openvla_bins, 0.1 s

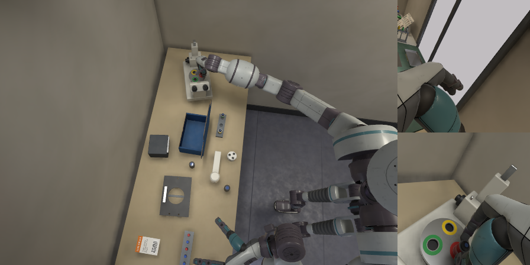R 20 -387 1692, 1 38 93, -37 -86 35, 12, tips 20 35 153, 24 79 155, 9 56 87. L 36 361 867, -76 -22 61, 49 -82 31, 119, tips 21 14 152, 30 -130 154, 6 -130 154. Base. Camera 1518, -2 -38 -92

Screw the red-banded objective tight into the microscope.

128 128 128 128 128 128 28 124 129 128 134 127 128 128 128 128 128 128 128 128 128 128 255 128 128 128 128 128 128 128 128 128 128 128 128
